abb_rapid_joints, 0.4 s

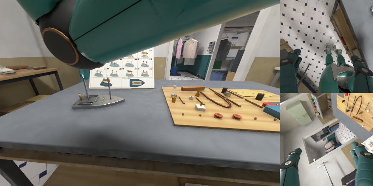R joints 83 1 -11 120 50 114 9, 259 -276 469, -17 -97 -18, 46 9 -89, 126, tips 0 -75 146, 12 74 147, -12 74 147. L joints 102 64 -44 119 -62 112 -4, 338 155 308, 0 0 -100, 0 -100 0, 126, tips 0 75 145, 12 -74 147, -12 -74 147. Torso joints 466. Base. Head -52 23. Camera 165 -73 211, 57 -72 -39, -78 -62 0
T_ROB_R: MoveAbsJ [83.1,1.0,-11.2,119.7,50.0,114.4,8.7], vmax, fine, tool0;
T_ROB_R: g_MoveTo 126.1;
T_ROB_R: Set_thumb [0.0,-75.0,145.5];
T_ROB_R: Set_index [11.5,73.7,146.7];
T_ROB_R: Set_middle [-11.5,73.7,146.7];
T_ROB_L: MoveAbsJ [101.7,63.6,-44.4,119.2,-62.3,111.6,-3.6], vmax, fine, tool0;
T_ROB_L: g_MoveTo 126.1;
T_ROB_L: Set_thumb [0.0,75.1,145.4];
T_ROB_L: Set_index [11.5,-74.0,146.6];
T_ROB_L: Set_middle [-11.5,-74.0,146.6];
Set_torso [466.4];
Set_base [0.0,0.0,0.0];
Set_head [-51.6,23.0];

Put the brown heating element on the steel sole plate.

T_ROB_R: MoveAbsJ [89.0,-4.9,9.3,112.4,47.5,114.4,6.7], vmax, fine, tool0;
T_ROB_R: Set_thumb [0.0,-74.9,145.6];
T_ROB_R: Set_index [11.5,73.6,146.8];
T_ROB_R: Set_middle [-11.5,73.6,146.8];
T_ROB_L: MoveAbsJ [101.5,63.6,-44.5,119.2,-62.4,111.5,-3.7], vmax, fine, tool0;
Set_base [-0.1,0.1,0.0];
Set_head [-51.5,22.9];
